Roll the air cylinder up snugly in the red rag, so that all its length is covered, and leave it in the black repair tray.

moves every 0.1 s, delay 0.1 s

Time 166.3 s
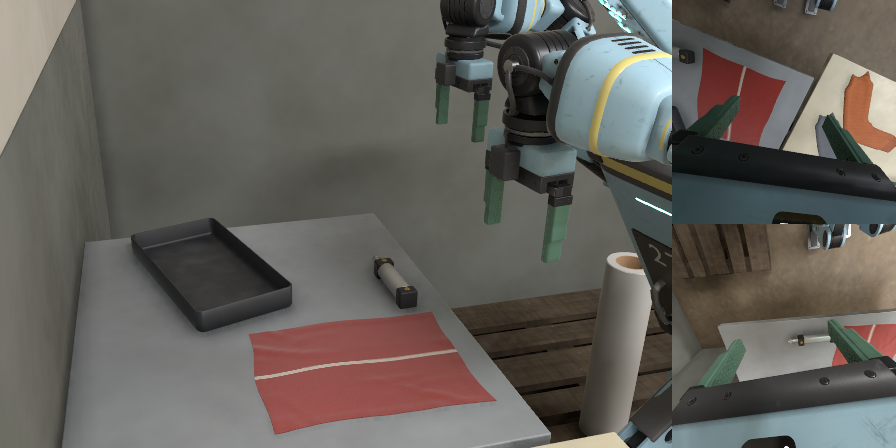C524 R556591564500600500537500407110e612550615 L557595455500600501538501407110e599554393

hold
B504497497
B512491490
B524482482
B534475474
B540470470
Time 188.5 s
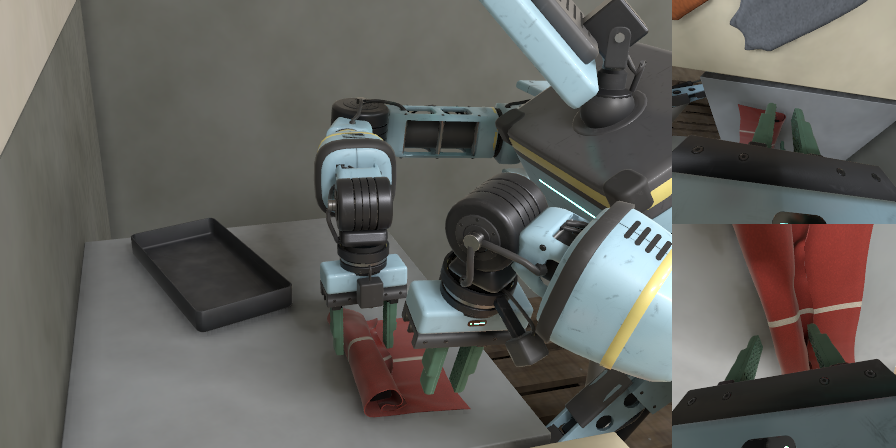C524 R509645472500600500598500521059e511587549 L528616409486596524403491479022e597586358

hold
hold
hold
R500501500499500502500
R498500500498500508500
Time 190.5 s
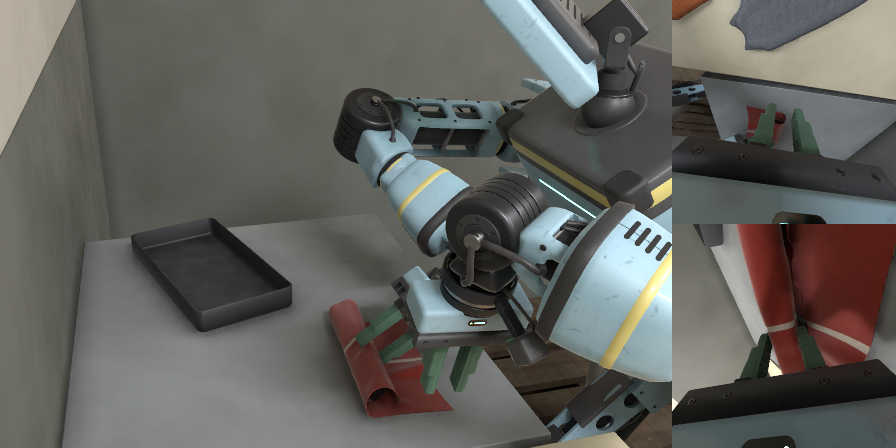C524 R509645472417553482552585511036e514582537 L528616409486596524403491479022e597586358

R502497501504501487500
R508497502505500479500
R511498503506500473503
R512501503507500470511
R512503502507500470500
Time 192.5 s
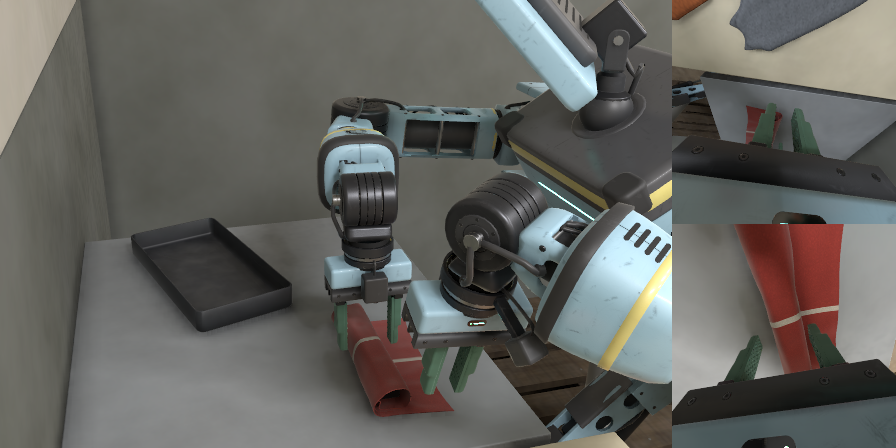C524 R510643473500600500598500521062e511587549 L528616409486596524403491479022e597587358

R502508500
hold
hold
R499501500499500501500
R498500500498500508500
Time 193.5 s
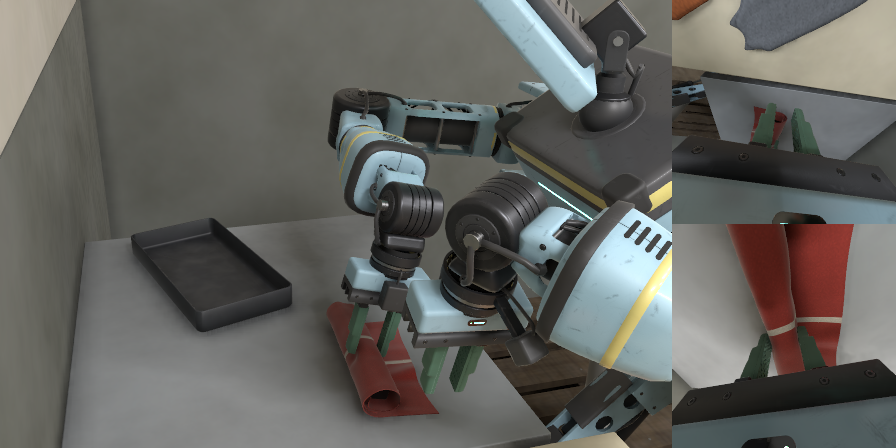C524 R509645473467594493592534520035e511583551 L528615409486596524403491479022e597586358

R502500500492500531500
R503502500493500528500
R503503501495501523500
R503505501496500518500
R502504500498500510500e504503485
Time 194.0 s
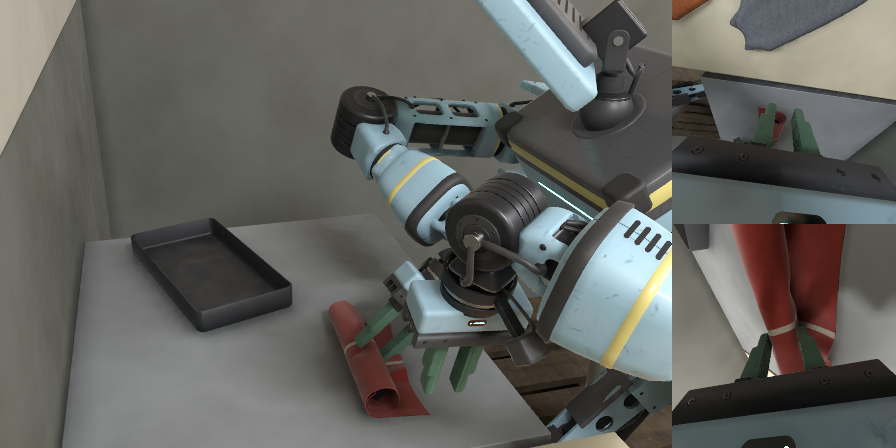C524 R510645473423561484560579513035e513582541 L528616409486596524403491479022e597586358

hold
R499503500
hold
hold
R499501500500500498510
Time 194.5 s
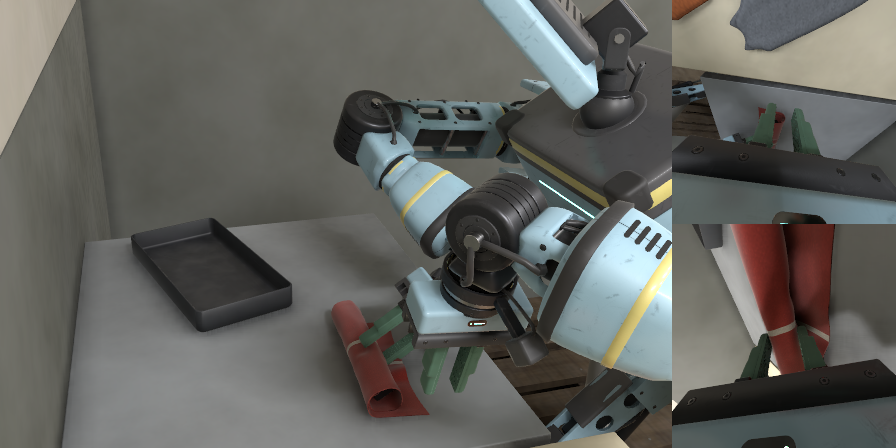C524 R510645473417553482552585511035e514582537 L528616409486596524403491479022e597585358

R500499500501500495504
R504497501503500487500
R509498502505500478500
R511498503506500472503
R512501503507499470511
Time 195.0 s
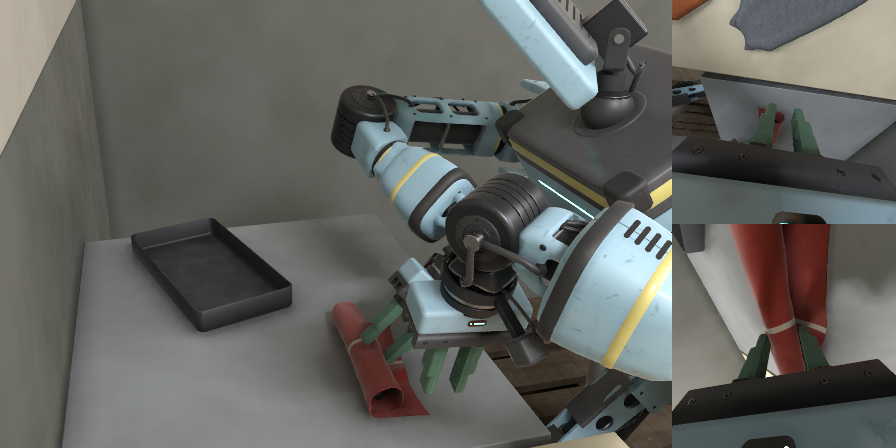C524 R513645473431571486570570514039e513581542 L528616409486596524403491479022e597585358

R512502502507499471500
R511500502506499474512e498502512
R510496502505500476500
R507491502505500477500
R499488500505500480500
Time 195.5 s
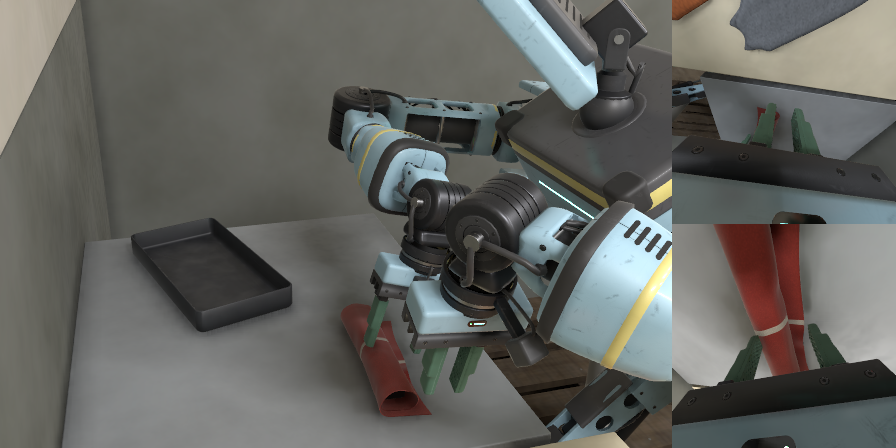C524 R519644475474597494594526520062e511583550 L528616409486596524403491479022e597585358

R490487498504500483500
R482492496503500486500
R478499495502499490500
R484502496
R494501499500500499500
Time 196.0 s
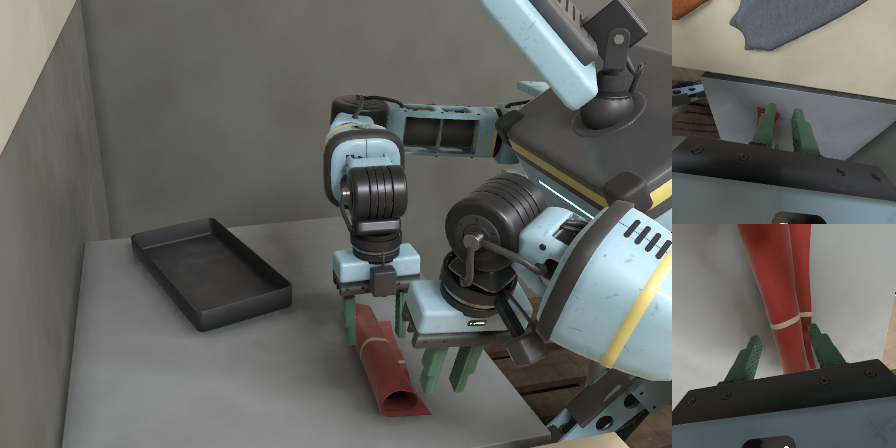C524 R512640473501600500598499521062e511586550 L528616409486596523403491479022e597585358

hold
R500500500
R500502499
R501511499501500501500
R502519500501501501463
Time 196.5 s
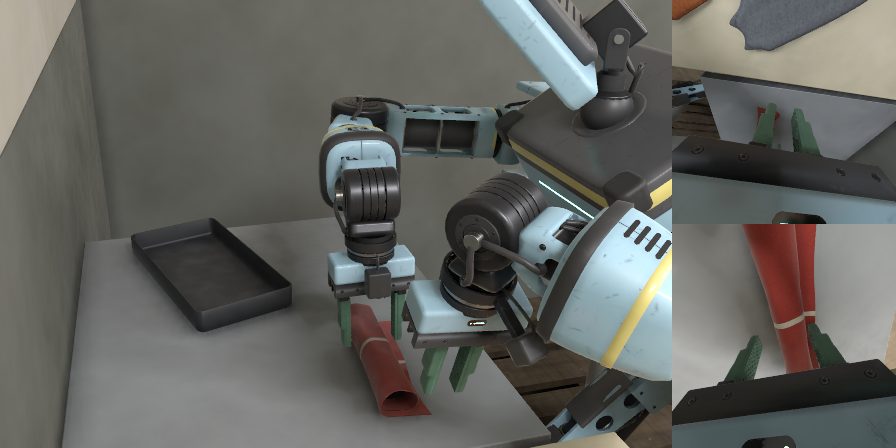C524 R511641473501600500598499521062e511586550 L528616409486596524403491479022e597585358

R502515500500501501500
R501506501500500501500
hold
R499501500500500501500
R498500499498500508500e500492503
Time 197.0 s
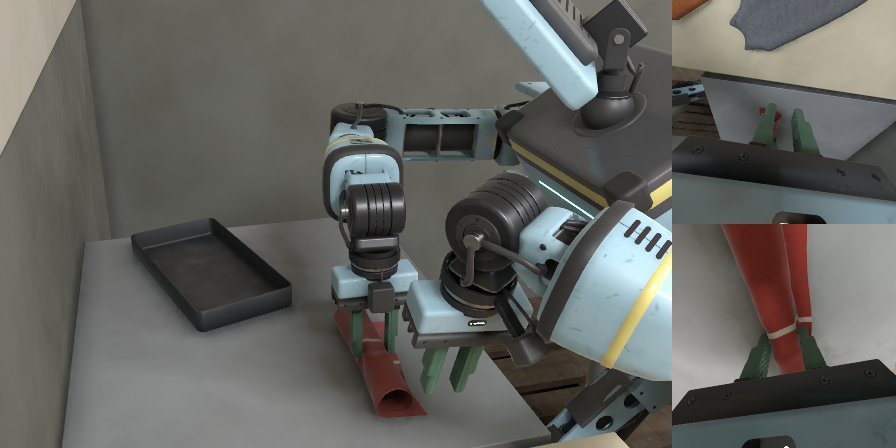C524 R512646473499600500598501520036e511589550 L528616409486596524403491479022e597585358

R497499499496500516500
R496498500495500524500
R496498499494500529500
R498499499493500532500
R500500500492500533500
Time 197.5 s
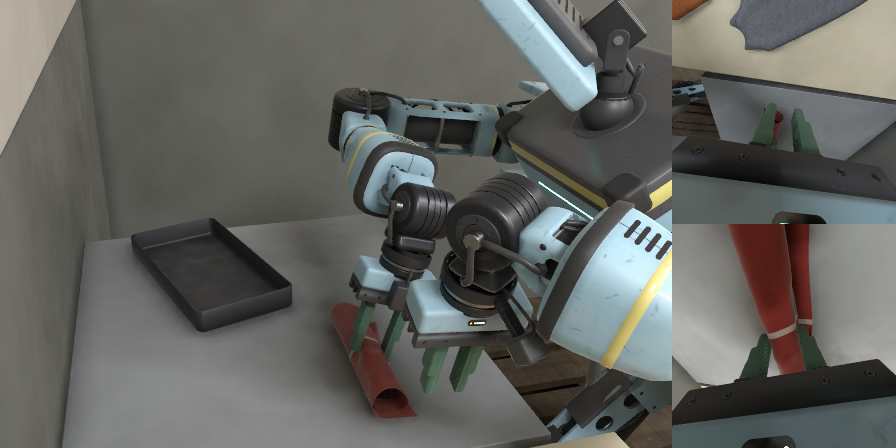C524 R510645473461592493590539519036e511583550 L528616409486596524403491479022e597586358

R501501501493501531500e504493479
R503503500494501528500
R503505501495500523500
R503506501496500517500
R502505501498501510500
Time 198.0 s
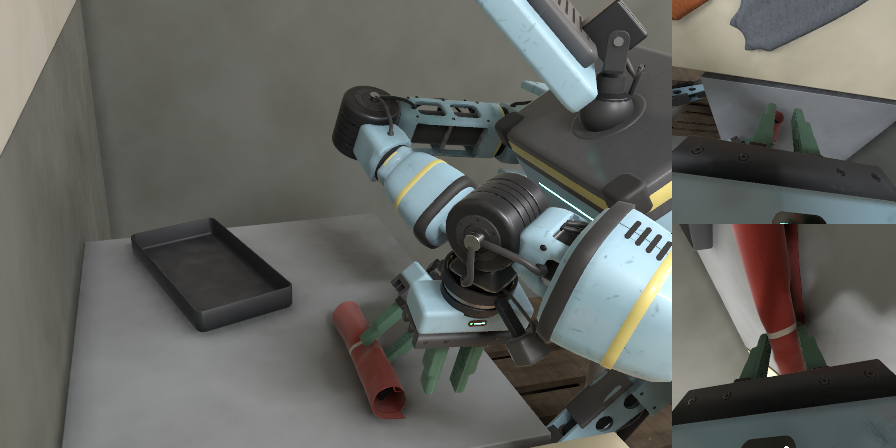C524 R511645473419556483555583512036e514582537 L528616409486596524403491479022e597586358

hold
hold
hold
R498501501501500497510
R498499501501500495503
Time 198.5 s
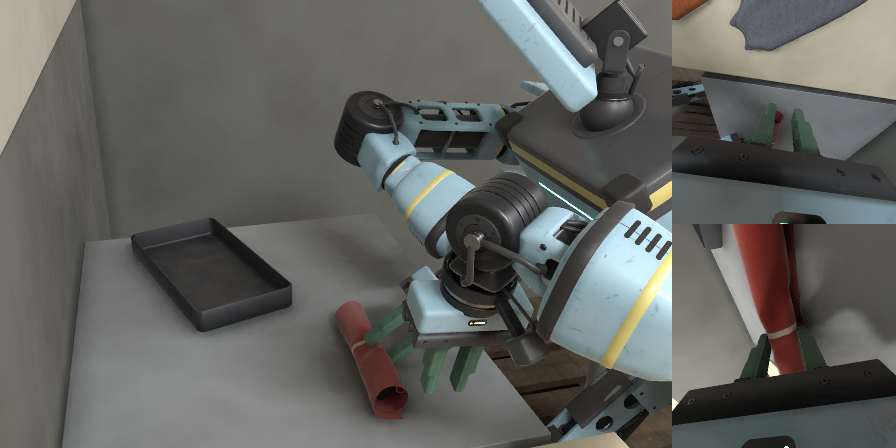C524 R512645473417553483552585511036e514582536 L528616409486596524403491479022e597586358

R502498502503500487500
R508497503505500479500e496493519
R512498503507500473504
R513500503507499470511
R512502502506499471500
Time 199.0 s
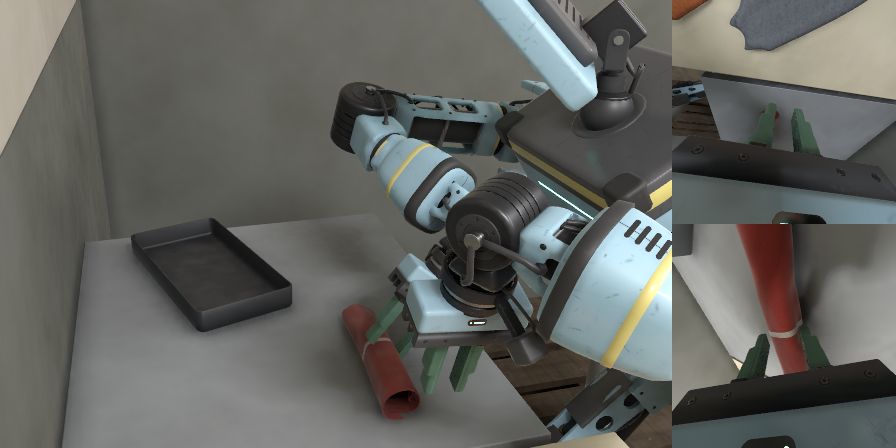C524 R516644474440579488577561516049e513580544 L528616409486596524403491479022e597586358

R510501502506500474511
R509497502506500476500
R507492502505500477500
R499488500505500480500
R490487498504500483500
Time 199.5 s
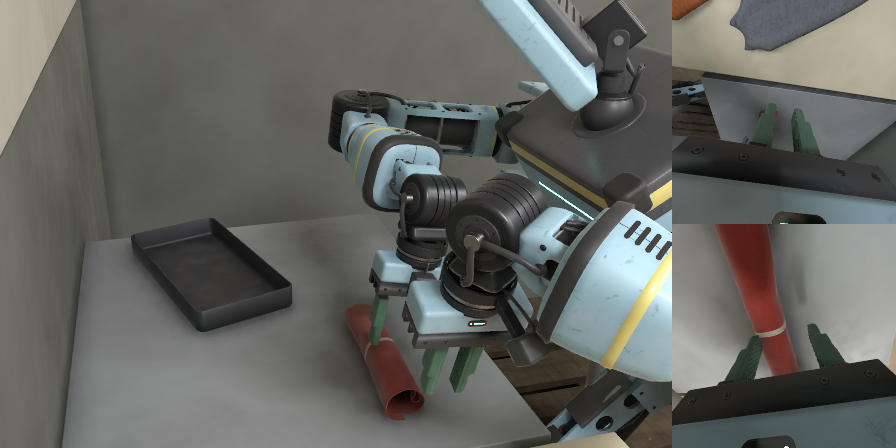C524 R520643475483598497596518520061e511584551 L528616409486596524403491479022e597586358

R482492496503500487500e500502498
R478499495502500490500e500504497
R485502496
R494501499
R499500500500500500500
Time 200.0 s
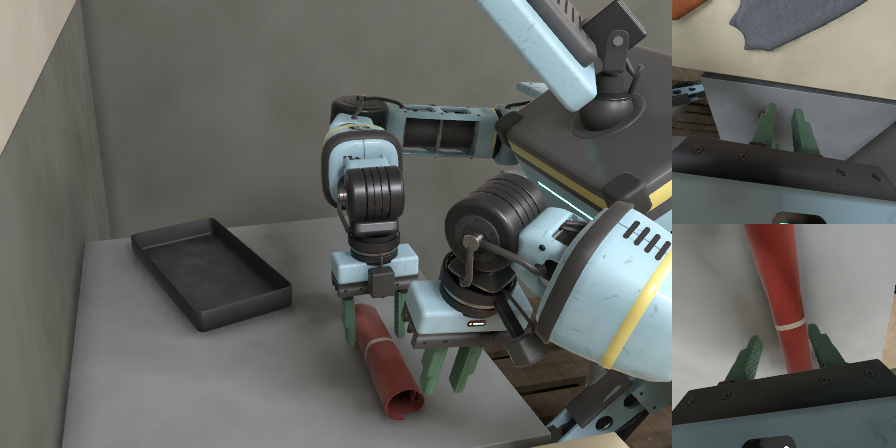C524 R513640473502600500598498520061e511586550 L528616409486596524403491479022e597586358

hold
hold
R506504501500500501506
R511509502500499502500
R509515502
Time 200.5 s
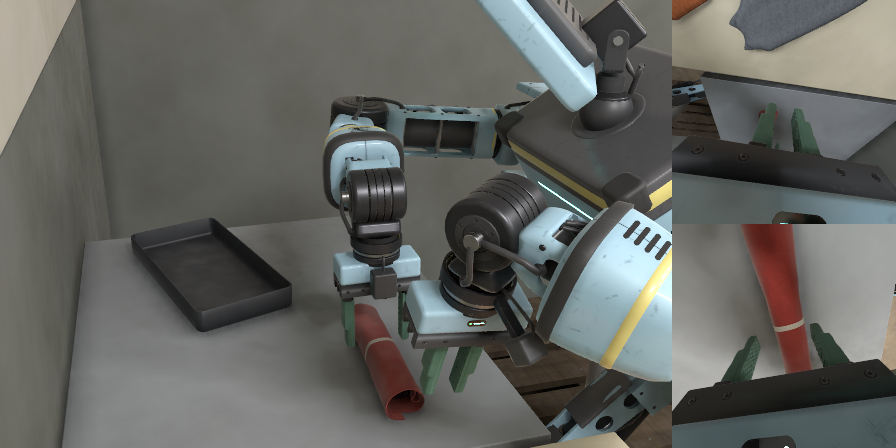C524 R514642474501600500598499521067e511586550 L528616409486596524403491479022e597586358

R504519501
R501519500
R500515499
R500508499
hold
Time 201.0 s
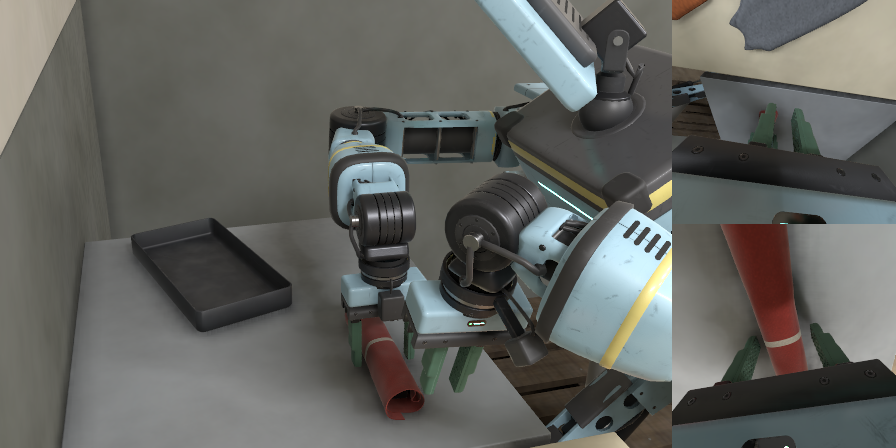C524 R516650474500600500598500521067e511591550 L528616409486596524403491479022e597586358

hold
R500500501500500500460
R500500501500500500460
R500500500500500500460
R500500500500500500474
hold
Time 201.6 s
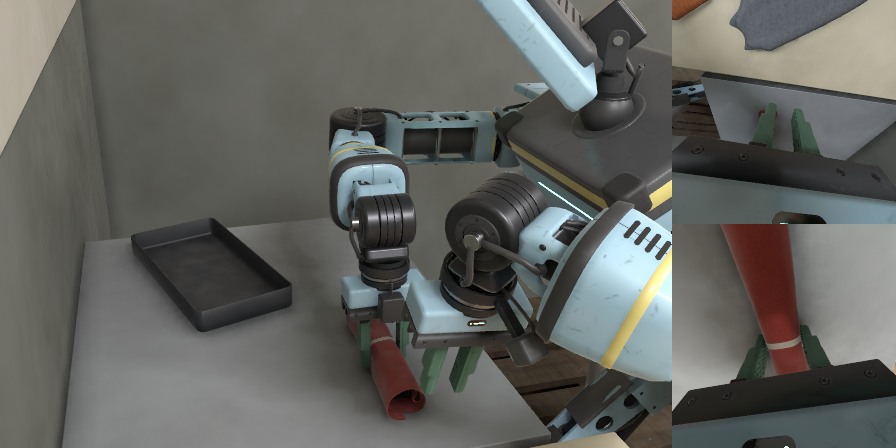C524 R516650474500600500598500521037e511591550 L528616409486596524403491479022e597586358

hold
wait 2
R498490503
R494480508e500485508
R488472518
R482470528499498501500
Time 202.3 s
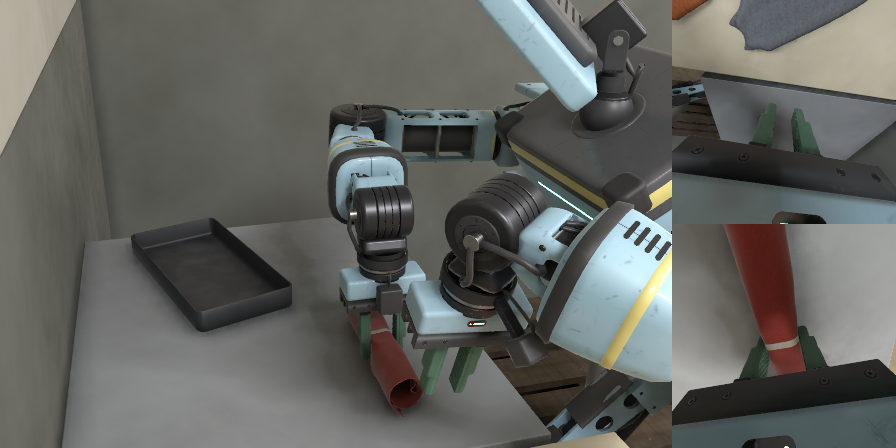C524 R514645476500600501598500521037e510586554 L528616409486596524403491479022e597585358

R475480538499496501500
R470490546500494500500
R469497549501494500500
R469498549501494501500e507498544
R469498549500494501500
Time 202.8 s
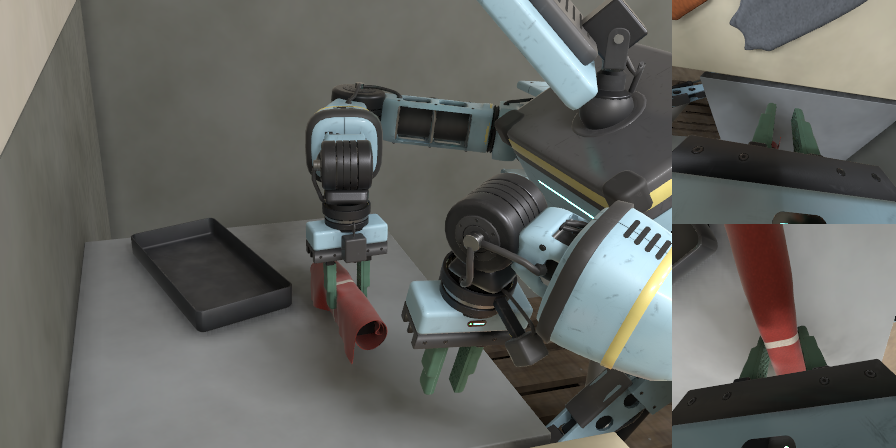C524 R502638496500600500596500529037e511586573 L528616409486596524403491479022e597585358

R469497549500494500500
R468496549500494501500
R468497549500493501500e513500534
R469498549501493500500e513498529
R469497548501494500500
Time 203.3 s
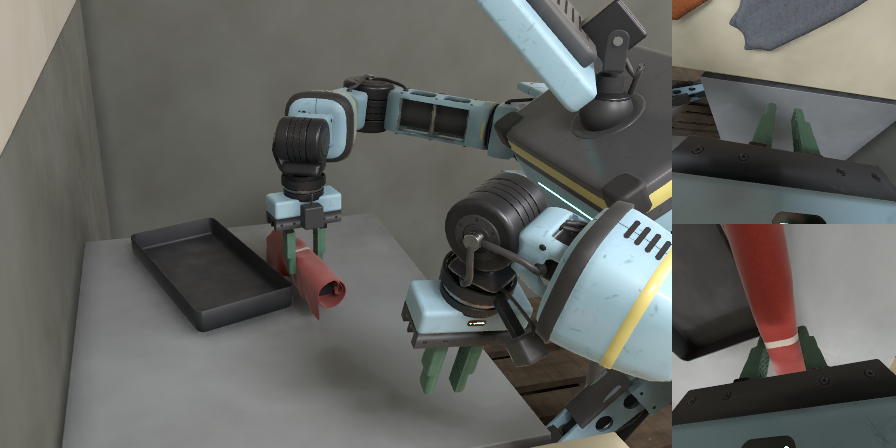C524 R486636523500600499592501540037e517586593 L528616409486596524403491479022e597586358

R469497547500494501500
R472499545500494501500
R477498537500495501500
R483498527501497500500
R491498514
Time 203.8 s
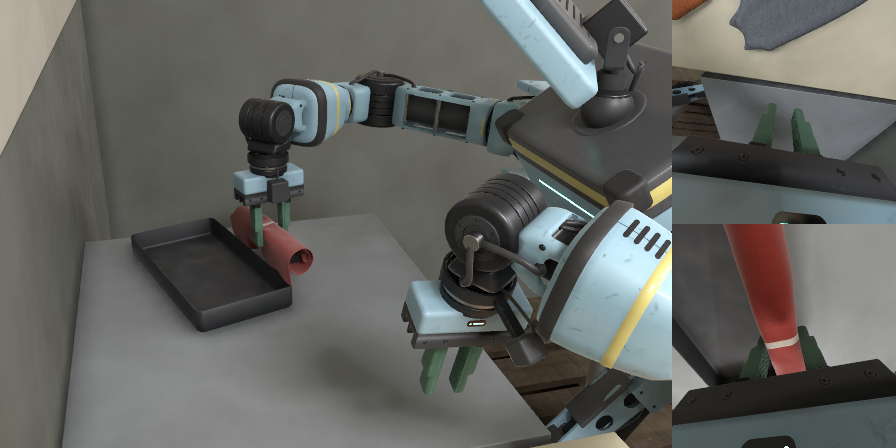C524 R471635547500600499587500550037e523587604 L528616409486596524403491479022e598585358

R497499504
R500499500500500501500
hold
hold
hold
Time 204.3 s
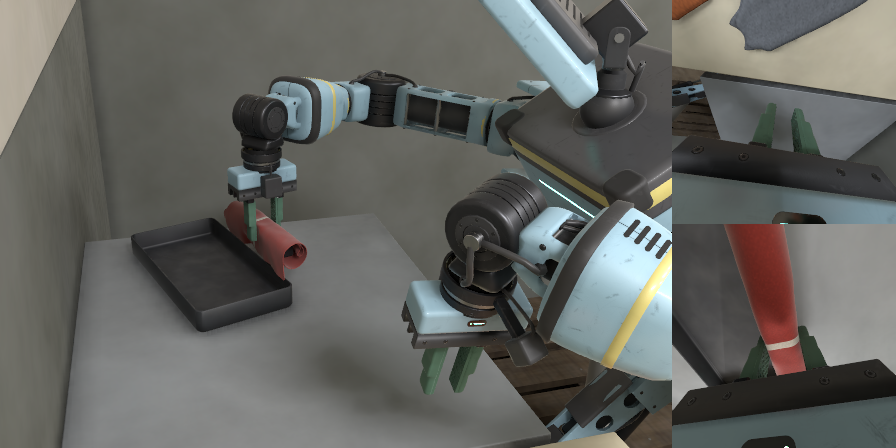C524 R469635551500600500586500551037e524587605 L528616409486596524403491479022e598585358

hold
R500499500
R497499498
R486502492
R475505484499499499500e486499475
R468508479e482498465
R466510478
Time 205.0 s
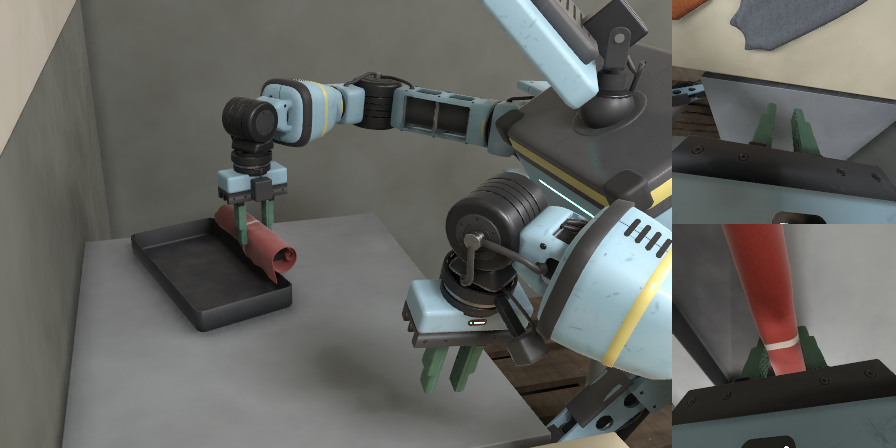C524 R464636548500600500586500551037e520587599 L528616409486596523403491479022e597585358

R471515481
R477521486
R482521489
R485519490
R488515492
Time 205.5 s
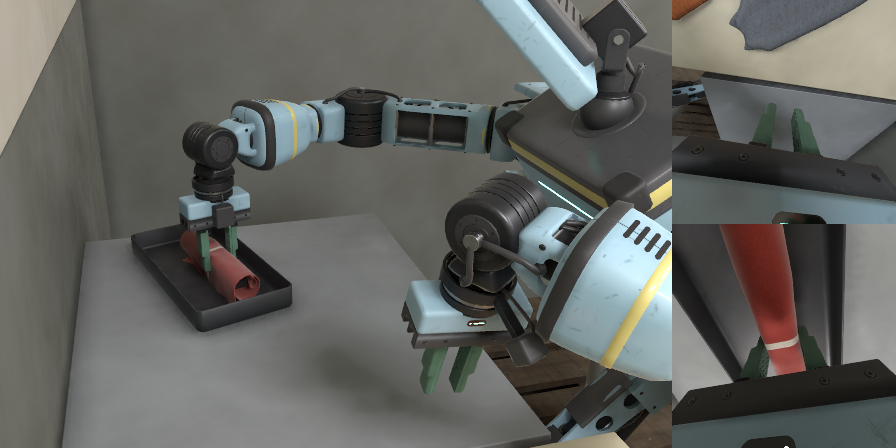C524 R449645539500600499586500551037e513591582 L528616409486596523403491479022e597585358

R490511494500500500510
R495506497500500500506
hold
R500500500
hold
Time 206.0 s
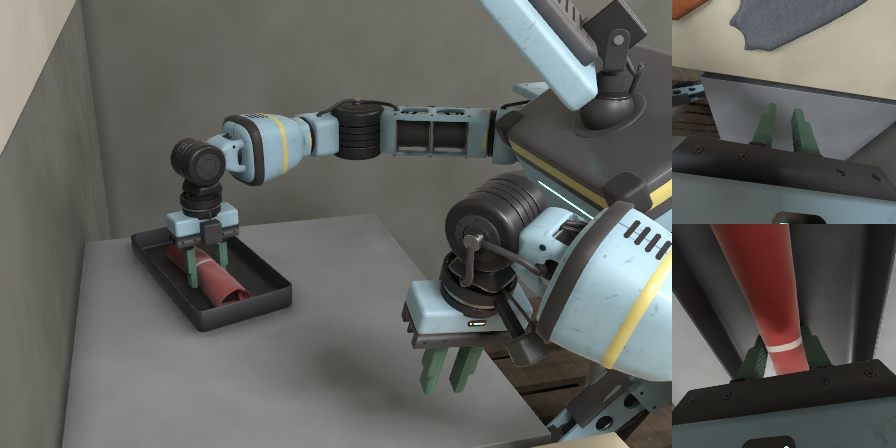C524 R445649536500600500586500551043e511594575 L528616409486596524403491479022e597585358

hold
hold
hold
R499487501500500500510
R500472502
R508459506
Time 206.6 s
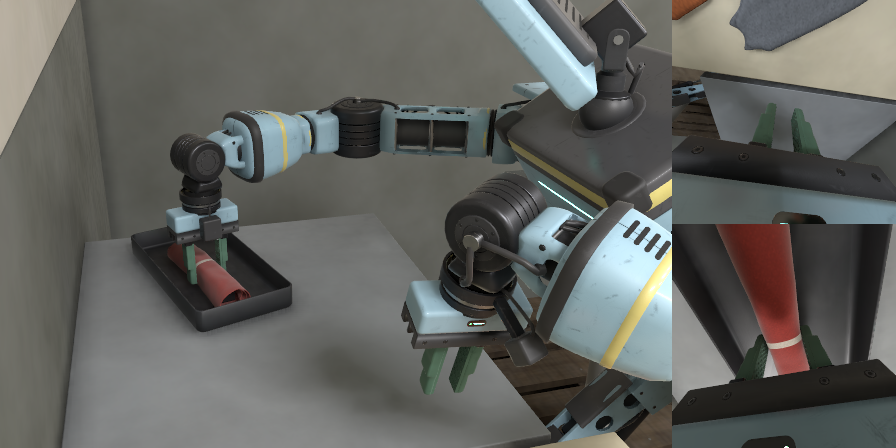C524 R445646537500600500586500551051e511593575 L528616409486596524403491479022e597586358

R519454513e507475527
R529454520
R536459523
R533469520501500500500
R524478515
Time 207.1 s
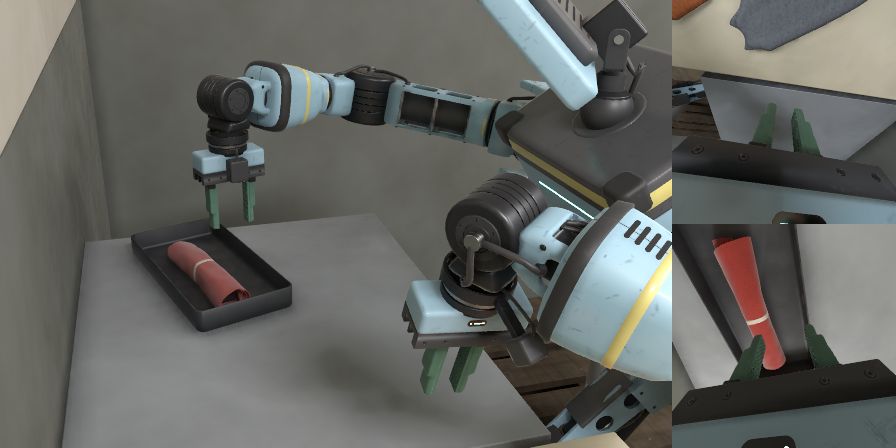C524 R458623545500600500586501551053e517582590 L528616409486596524403491479022e597585358

R513489508
hold
hold
hold
hold
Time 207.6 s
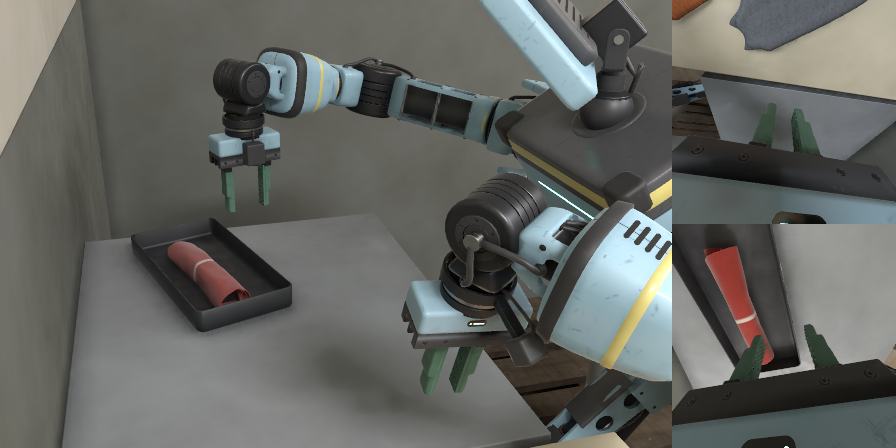C524 R463619547500600500586500551053e520580597 L528616409486596524403491479022e597586358

hold
R500500500
hold
hold
hold
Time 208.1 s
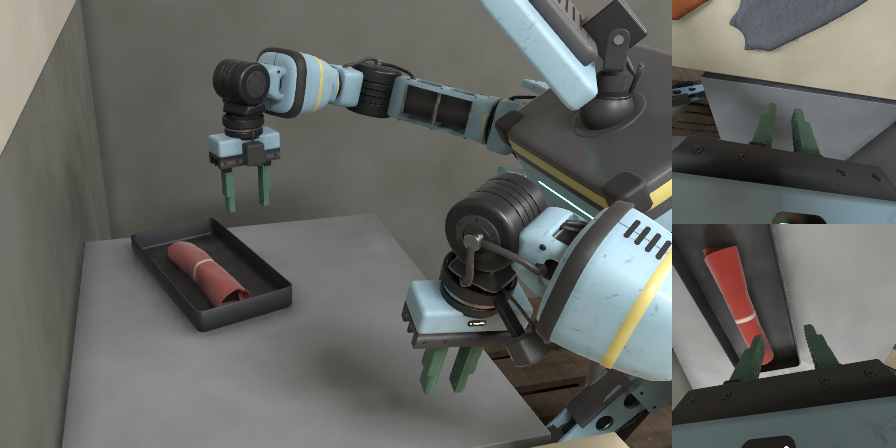C524 R463620547500600500586500551053e520580597 L528616409486596524403491479022e597585358

hold
